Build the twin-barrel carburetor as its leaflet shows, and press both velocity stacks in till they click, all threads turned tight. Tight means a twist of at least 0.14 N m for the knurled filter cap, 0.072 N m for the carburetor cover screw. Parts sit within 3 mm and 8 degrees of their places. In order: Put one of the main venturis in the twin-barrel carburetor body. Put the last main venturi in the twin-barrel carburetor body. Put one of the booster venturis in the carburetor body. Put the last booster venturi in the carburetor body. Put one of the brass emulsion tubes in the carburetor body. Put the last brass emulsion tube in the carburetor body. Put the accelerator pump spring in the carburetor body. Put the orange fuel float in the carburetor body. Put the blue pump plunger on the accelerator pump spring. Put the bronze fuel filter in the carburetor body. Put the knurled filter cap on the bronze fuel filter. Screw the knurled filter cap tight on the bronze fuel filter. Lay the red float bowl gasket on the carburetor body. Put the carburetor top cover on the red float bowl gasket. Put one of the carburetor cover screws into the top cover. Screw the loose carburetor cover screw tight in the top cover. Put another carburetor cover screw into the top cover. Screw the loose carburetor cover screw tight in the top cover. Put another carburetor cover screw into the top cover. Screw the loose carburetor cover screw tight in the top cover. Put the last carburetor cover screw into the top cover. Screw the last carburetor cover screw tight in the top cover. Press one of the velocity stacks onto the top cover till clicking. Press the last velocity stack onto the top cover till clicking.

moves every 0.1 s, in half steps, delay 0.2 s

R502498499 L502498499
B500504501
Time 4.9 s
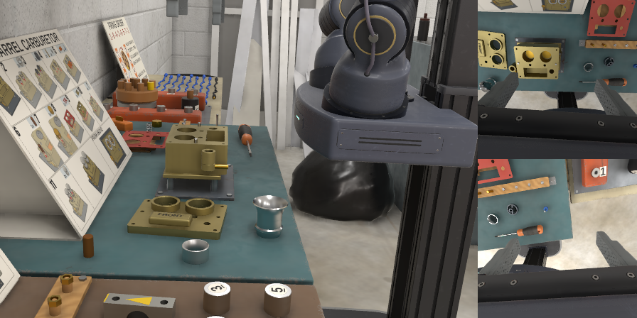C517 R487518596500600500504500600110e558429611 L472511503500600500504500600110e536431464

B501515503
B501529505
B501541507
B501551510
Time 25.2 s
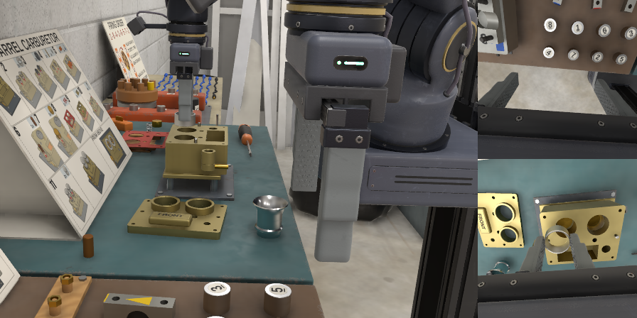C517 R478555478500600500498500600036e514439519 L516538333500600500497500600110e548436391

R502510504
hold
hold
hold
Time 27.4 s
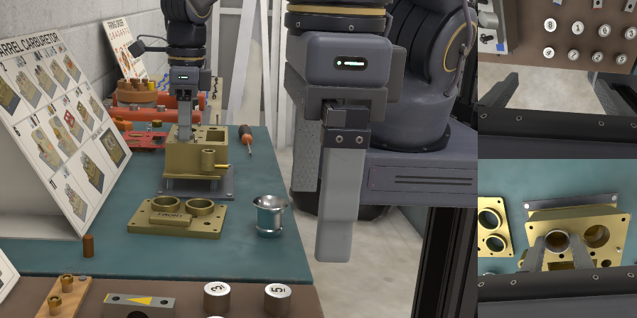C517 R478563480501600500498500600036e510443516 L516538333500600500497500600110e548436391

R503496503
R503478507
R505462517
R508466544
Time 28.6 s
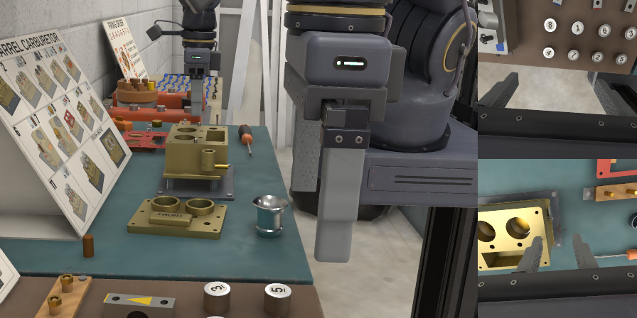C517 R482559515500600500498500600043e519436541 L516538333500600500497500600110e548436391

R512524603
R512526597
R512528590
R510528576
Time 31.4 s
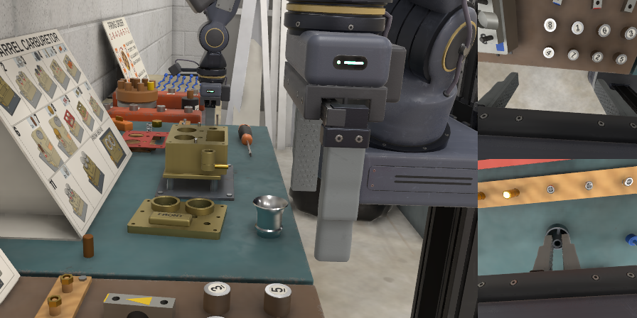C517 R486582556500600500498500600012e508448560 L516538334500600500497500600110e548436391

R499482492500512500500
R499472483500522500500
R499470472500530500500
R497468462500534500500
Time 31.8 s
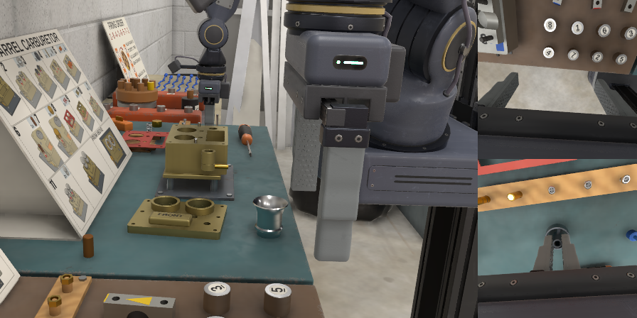C517 R486579554500600500507500600012e510446557 L516538334500600500497500600110e548436391

R495462450500534500500
R493458442500536500500
R493456436500536500500
R492456430500534500500e525476461
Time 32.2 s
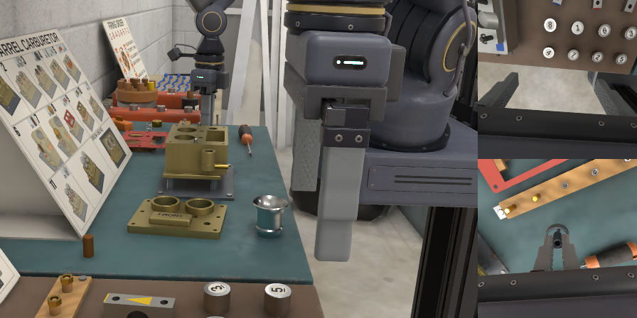C517 R484571543500600500534500594012e514440548 L516538334500600500497500600110e548436391

R491454426498536501500e527478461
R492454423498536501500e525480455
R491456421500534500500e522484454
R492462423500534500500e518488456
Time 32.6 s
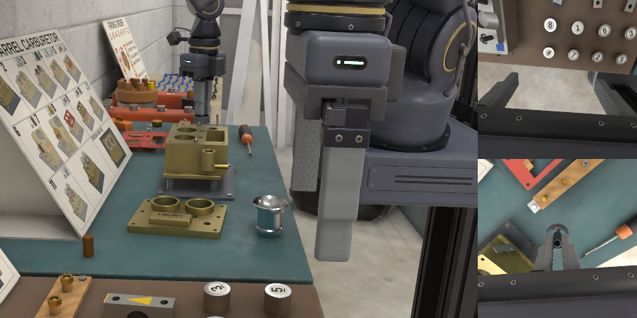C517 R482561526500600500558500582012e520434538 L516538334500600500497500600110e548436391

R491466426498536501500e517492456
R492470430498536501500
R494474433500536500500
R494482440500536500500
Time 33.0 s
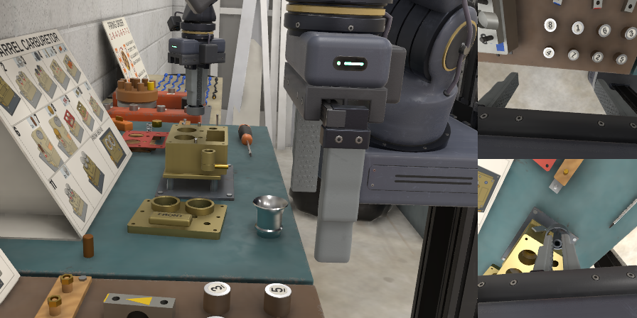C517 R480553510500600500577500563012e524432528 L516538333500600500497500600110e548436391

R493492447498534501500
R494502455498534501500
R497512467498534501500
R499520477500526500500
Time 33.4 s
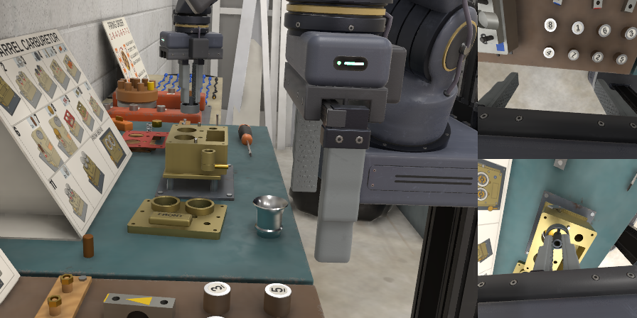C517 R478551497500600500592500540012e525433518 L516538333500600500497500600110e548436391

R500526489
R501522497
R501508502498500501500
hold
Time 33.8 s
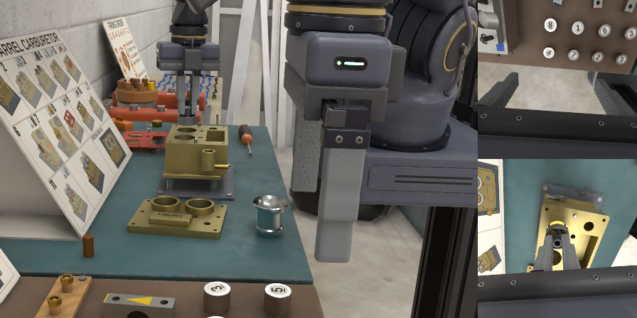C517 R478556494500600501596500529012e522436513 L516538333500600500497500600110e548436391

R503498503
hold
R503502501
R503508501
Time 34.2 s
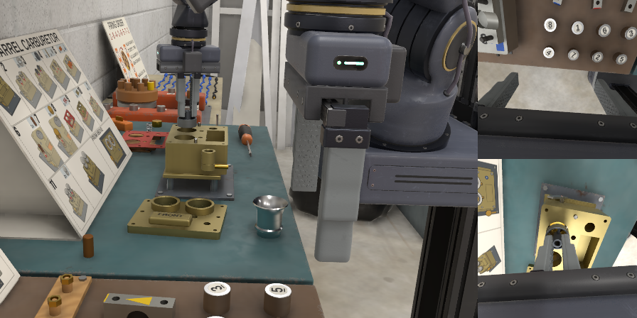C517 R478557494500600500596500529012e522436513 L516538333500600500497500600110e548436391

R503510501
R501508502
R501504502
R501504502
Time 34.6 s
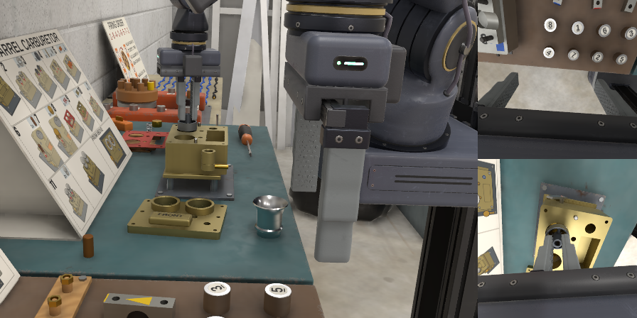C517 R478559494500600500596500529012e521437512 L516538333500600500497500600110e548436391

hold
R503500503
hold
hold
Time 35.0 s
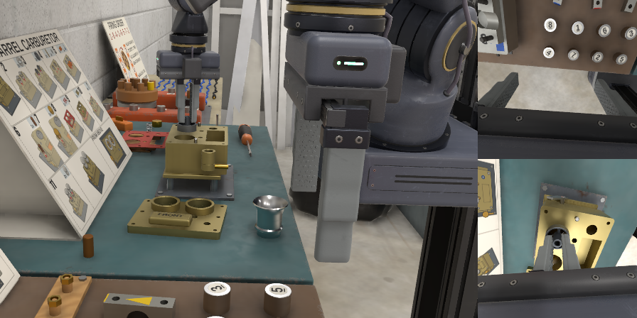C517 R478559494500600500596500529012e520437512 L516538333500600500497500600110e548436391

R503506501
R503514501
R502516504
R502512504
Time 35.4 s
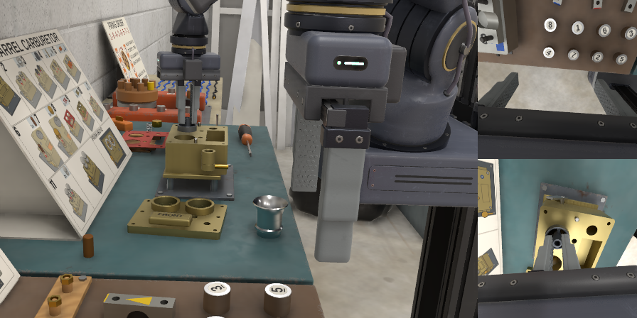C517 R478561494500600500596500529012e519438511 L516538333500600500497500600110e548436391

R503506501
hold
hold
hold
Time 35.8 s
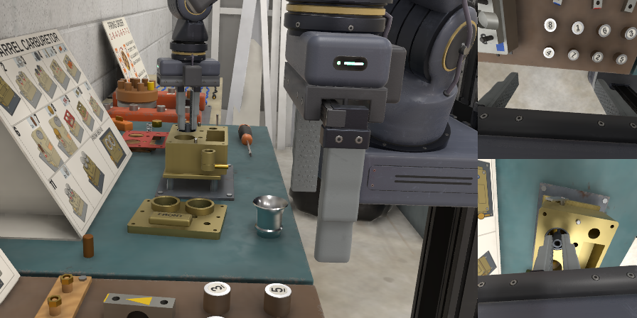C517 R478563494500600500596500529012e518439511 L516538333500600500497500600110e548436391

R502500504500500500510
R502500504500500500508
hold
R503498501
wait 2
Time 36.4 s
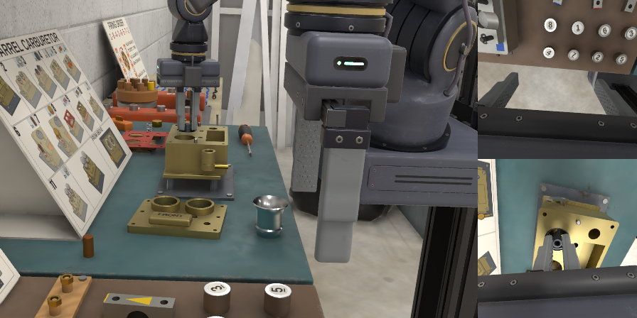C517 R478563494500600500596500529022e518439510 L516538333500600500497500600110e548436391

R499490503500498500500
R495472504500496500500
R484466513500488500500
R468476526500476500500
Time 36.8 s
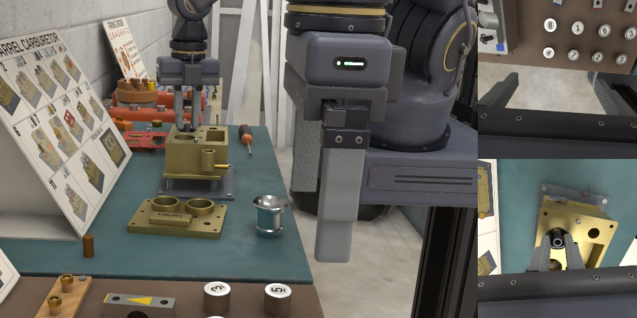C517 R477560494500600500595500531020e519438512 L516538333500600500497500600110e548436391

R457490544500468500500
R458500556500466500500
R459506567500464500500
R459512573500464500500
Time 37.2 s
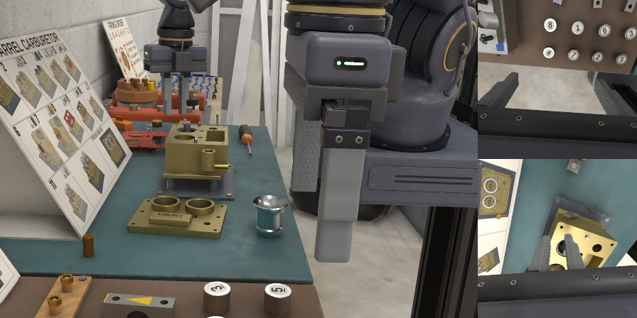C517 R469557502500600500586500551020e516438520 L516538333500600500497500600110e548436391

R455516579500466500500
R449518582500466500500
R445520581500466500500
R442518578501464502500
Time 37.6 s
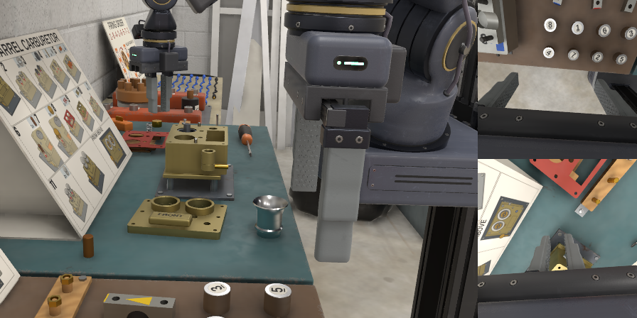C517 R458561519501600500570499572020e508442531 L516538333500600500497500600110e548436391

R437516574499464503500
R434516564500466500500
R431514557500466500500
R427514550500466500500
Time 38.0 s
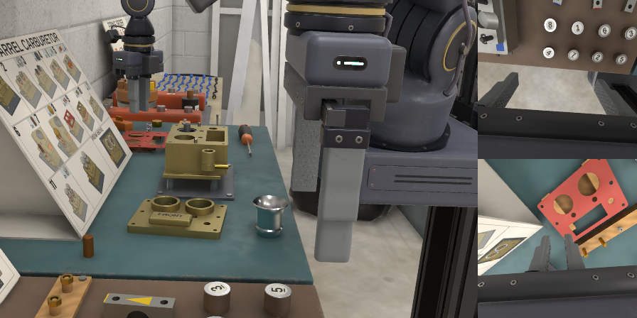C517 R444565535500600500548500588020e499451541 L516538334500600500497500600110e548436391

R426514541501466502500
R429514532501466502500
R433514521500466500500
R437518511500466500500
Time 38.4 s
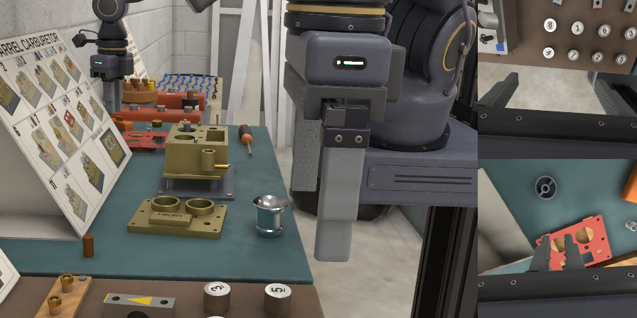C517 R428568544500600500523500597020e491463547 L516538334500600500497500600110e548436391

R451522503499472503500
R464524496499478503500
R479518496501486502500
hold
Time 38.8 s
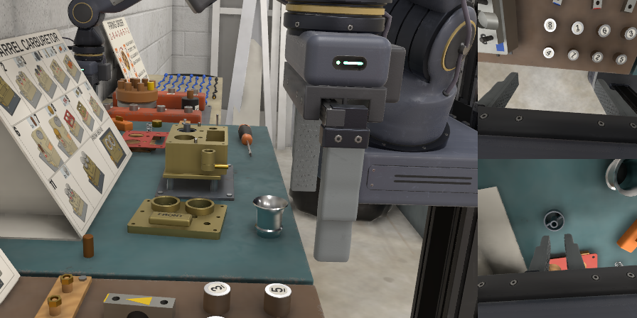C517 R416573545501600500501500600020e484475547 L516538334500600500497500600110e548436391

R500498500
R503498501500500500500
hold
hold
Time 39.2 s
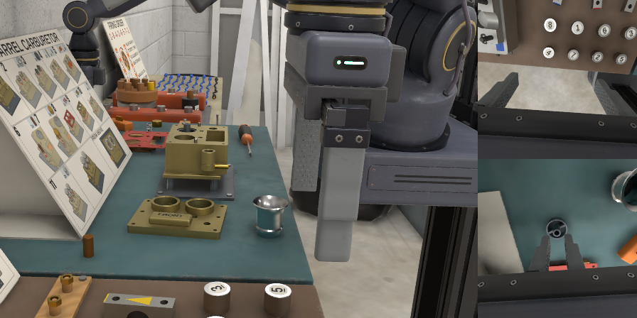C517 R415574544500600500498500600020e483477547 L516538334500600500497500600110e548436391

R500518500500500500506
R500536500
R500538500
R501526502
R503516501
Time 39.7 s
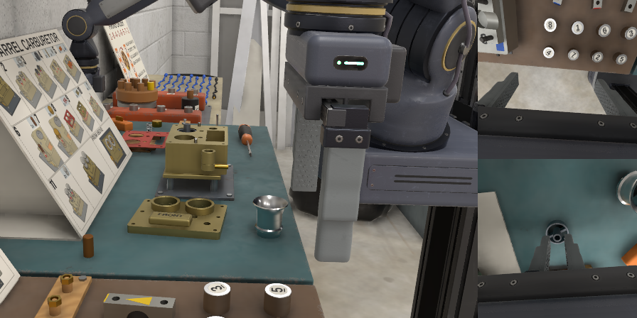C517 R415580544501600500498500600022e482481546 L516538334500600500497500600110e548436391

hold
hold
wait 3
R501498502498500501474
hold
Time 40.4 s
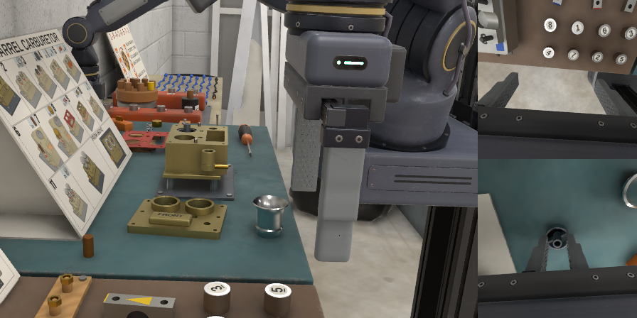C517 R415582544500600500498500600026e481482546 L516538334500600500497500600110e548436391

hold
hold
hold
hold
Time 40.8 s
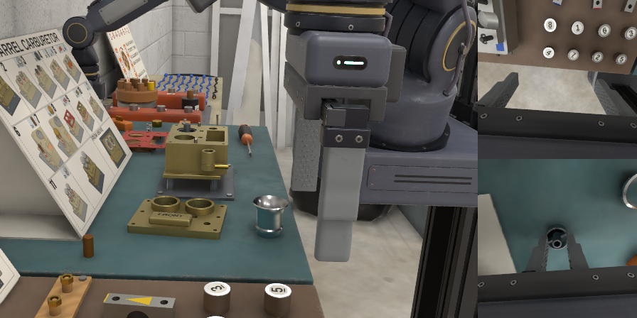C517 R415582544500600499498501600013e481482547 L516538334500600500497500600110e548436391

hold
hold
R507492501
R517480504
R530466505
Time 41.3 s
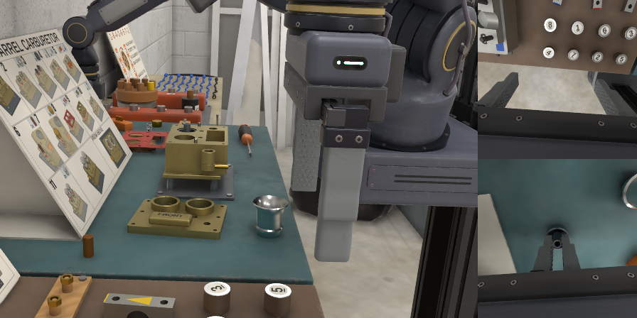C517 R415582544500600499498501600012e482482547 L516538334500600500497500600110e548436391

R546456507
R561452505500504500500
R575448499500510500500
R580452484501514497500
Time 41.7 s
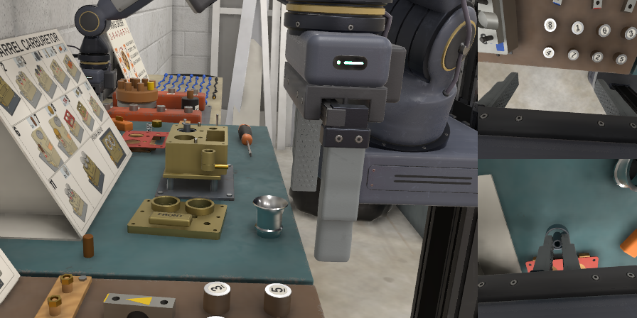C517 R424573545499600500500500600012e488468549 L516538334500600500497500600110e548436391

R580458463501518497500
R569468443499518498500
R561474427500516500500
R554478417500514500500
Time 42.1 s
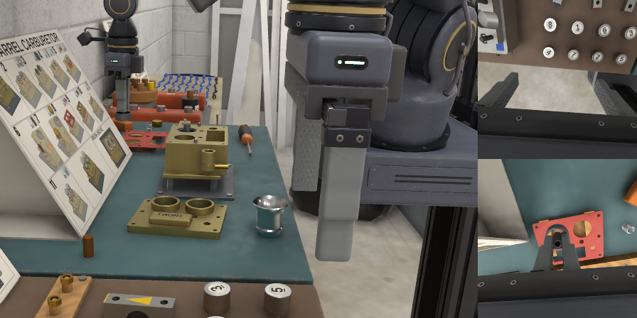C517 R441564538500600500512500599012e498453546 L516538334500600500497500600110e548436391

R549480415499512498500
R545480414499510498500
R546480414500510500500
R548480413498510501500
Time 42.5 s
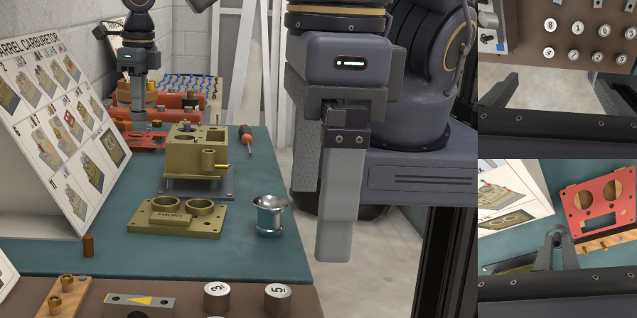C517 R452560518500600500521500598012e504446536 L516538333500600500497500600110e548436391

R548482417497510499500
R551484418499510498500
R551486420500508500500
R552488427500508500500
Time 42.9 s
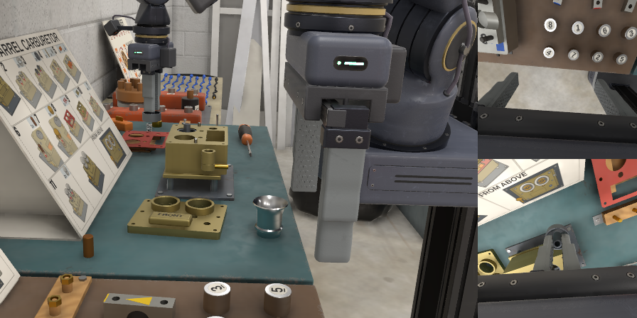C517 R462556499501600500529500596012e510441526 L516538333500600500497500600110e548436391

R550492438500508500500
R544498449498506501500
R541502459
R535506470
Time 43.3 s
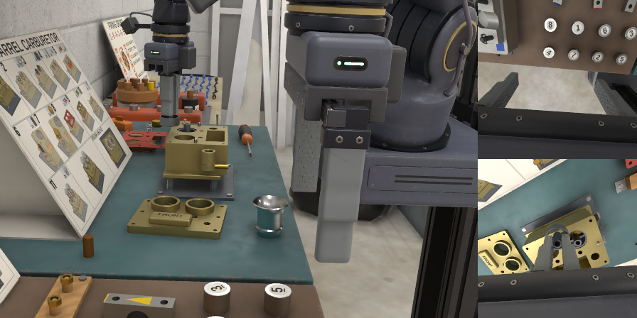C517 R472555485500600500534500594012e515439517 L516538333500600500497500600110e548436391

R525510481
R515508489499500498500
R508504499
hold
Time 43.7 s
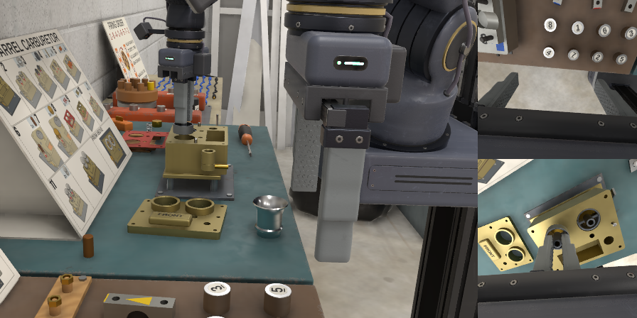C517 R478557480501600500535500594012e517439514 L516538333500600500497500600110e548436391

hold
hold
R501502502
R501508502
R501508502
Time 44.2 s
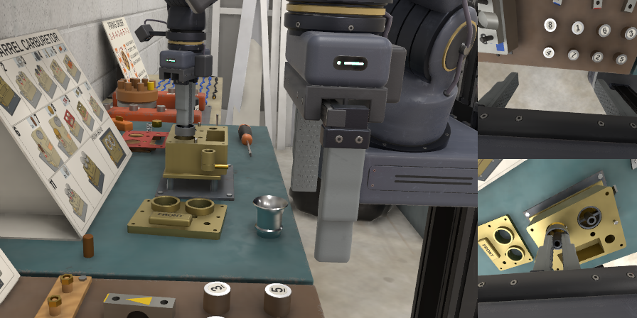C517 R478557480501600500535500594012e516439514 L516538333500600500497500600110e548436391

R501506502
R501504502
R501504502
hold
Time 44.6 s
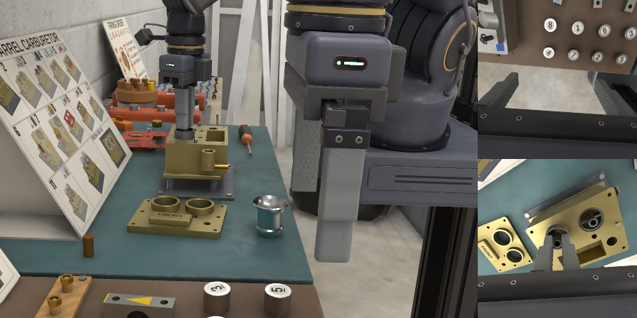C517 R478559480501600500535500594012e515440513 L516538333500600500497500600110e548436391

R503500501501500502500
hold
hold
R502506504
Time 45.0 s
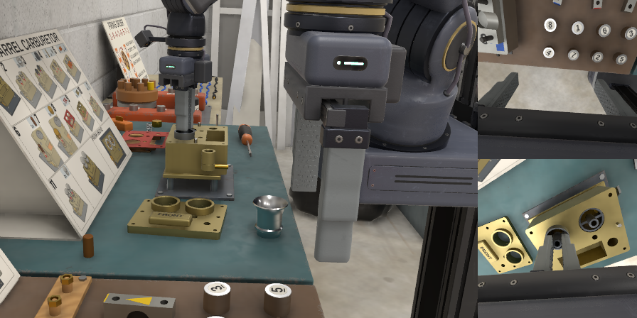C517 R478559480500600500535500594012e515440512 L516538333500600500497500600110e548436391

R502514504
R501516502
R501512502
R501506502
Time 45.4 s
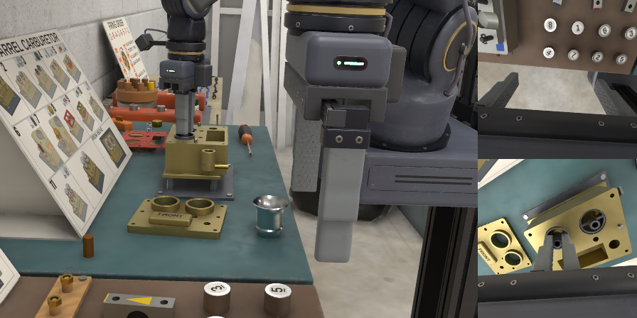C517 R478562480500600500535500594012e514441511 L516538333500600500497500600110e548436391

hold
hold
R501500502500500500510
R501500502500500500508
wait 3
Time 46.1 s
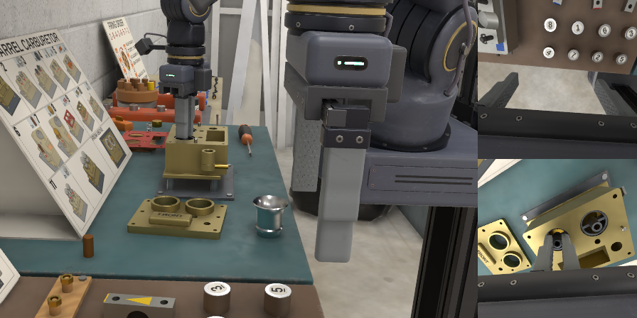C517 R478563480501600500535500594012e513442511 L516538333500600500497500600110e548436391

hold
R503488503
R503468503
R501462517
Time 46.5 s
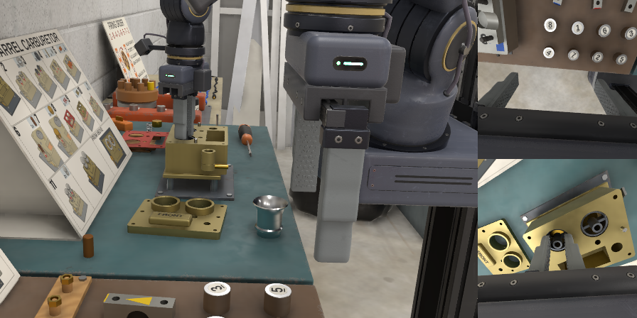C517 R478562480501600500535500594020e514441511 L516538333500600500497500600110e548436391

R494470544
R491486571500498500500
R488500585500492500500
R487510590500488500500
